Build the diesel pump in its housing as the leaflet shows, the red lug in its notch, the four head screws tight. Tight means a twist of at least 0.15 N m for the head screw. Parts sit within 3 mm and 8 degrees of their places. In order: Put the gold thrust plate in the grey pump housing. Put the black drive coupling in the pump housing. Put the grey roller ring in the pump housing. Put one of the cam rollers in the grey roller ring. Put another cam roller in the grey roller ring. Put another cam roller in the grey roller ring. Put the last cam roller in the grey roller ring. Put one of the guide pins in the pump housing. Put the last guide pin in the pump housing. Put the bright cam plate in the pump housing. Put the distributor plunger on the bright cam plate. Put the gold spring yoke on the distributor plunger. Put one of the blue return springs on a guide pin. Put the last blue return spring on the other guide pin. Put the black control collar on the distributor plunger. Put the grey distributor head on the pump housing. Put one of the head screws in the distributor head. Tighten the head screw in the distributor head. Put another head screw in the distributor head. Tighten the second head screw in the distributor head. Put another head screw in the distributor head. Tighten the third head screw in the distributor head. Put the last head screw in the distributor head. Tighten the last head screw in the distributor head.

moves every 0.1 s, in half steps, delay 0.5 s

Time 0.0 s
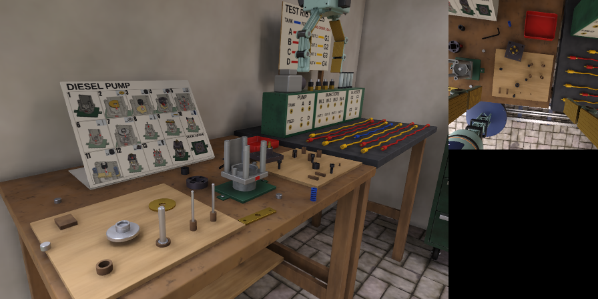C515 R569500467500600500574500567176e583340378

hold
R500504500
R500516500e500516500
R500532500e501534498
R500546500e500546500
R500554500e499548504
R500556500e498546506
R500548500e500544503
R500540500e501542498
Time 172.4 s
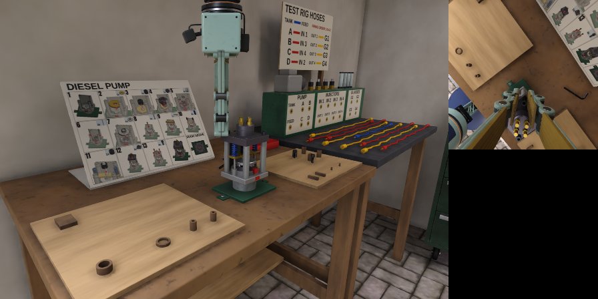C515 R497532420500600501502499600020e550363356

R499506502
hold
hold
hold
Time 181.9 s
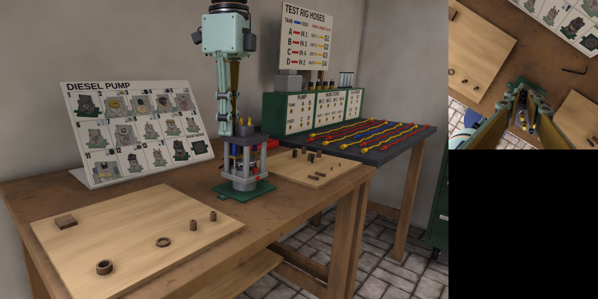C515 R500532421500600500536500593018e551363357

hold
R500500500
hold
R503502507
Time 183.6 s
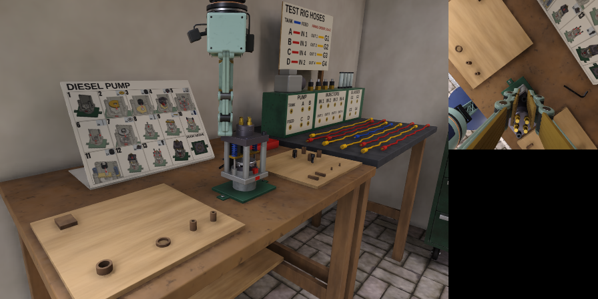C515 R499532420499600501502499600019e551362355

R511500478
R534500487
R532502496497488500500
R514506505496470499500
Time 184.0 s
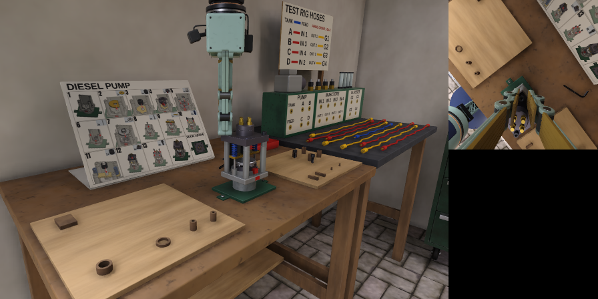C515 R497532422500600499502501600019e550364358

R501506506498456499500
R499506504500448500491
R499506502500462500490
R499506502500482500500
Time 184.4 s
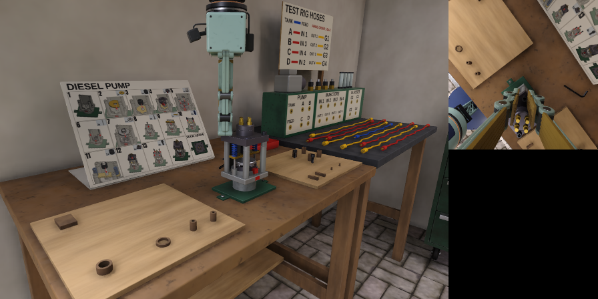C515 R499532420500600501501499600019e551362355

R498504499
R498504499500500500500
hold
hold
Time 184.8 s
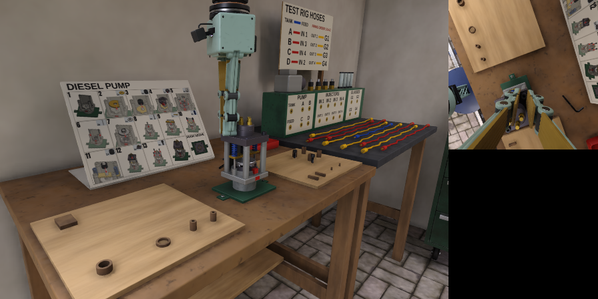C515 R500532421500600500470500595014e552363357

hold
R498504499500516500500
R498504499500532500500
R498504499500540500500
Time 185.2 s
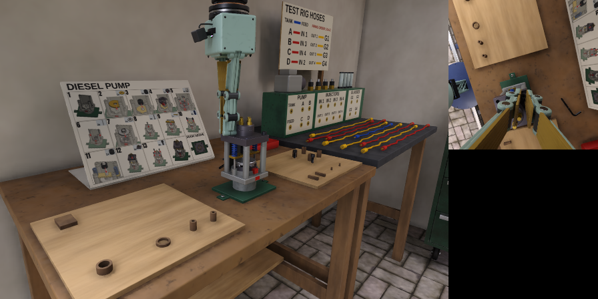C515 R500532421500600500466500594012e551363357

R500504500499540502500
R500504500499540502500
R498504499500540500500
R498504499500542500500
R498504499499542502500
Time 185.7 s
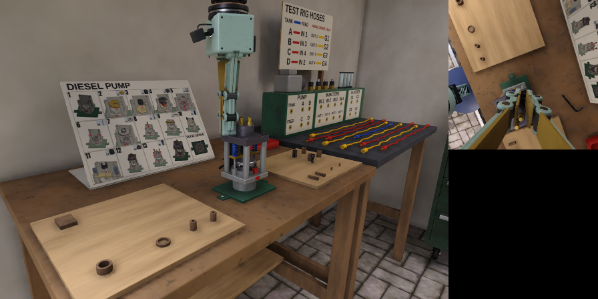C515 R500532421501600500477500597012e551363357

R500504500499540502500
R500504500500538500500
R500504500500524500500
hold
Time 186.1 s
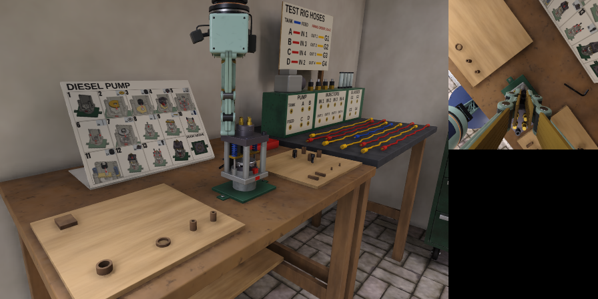C515 R500532421500600500506500600012e551363357

hold
R500500500500500500500
hold
hold
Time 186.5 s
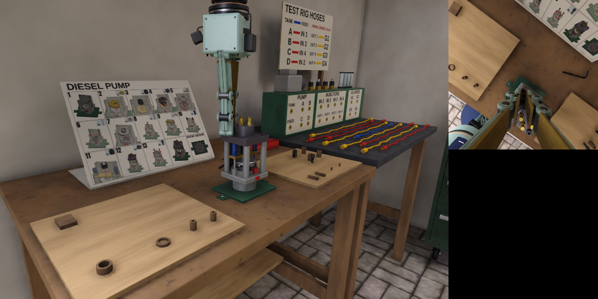C515 R500532421500600500534500594012e551363357

hold
R500500500500500500515
R500500500500500500507
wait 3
R500488500
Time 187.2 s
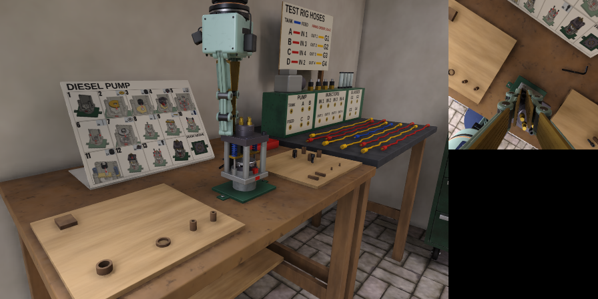C515 R500532421500600500537500593012e552363357

R500470500500502500500
R502442501
R506422505500504500508
R539442528498520499500
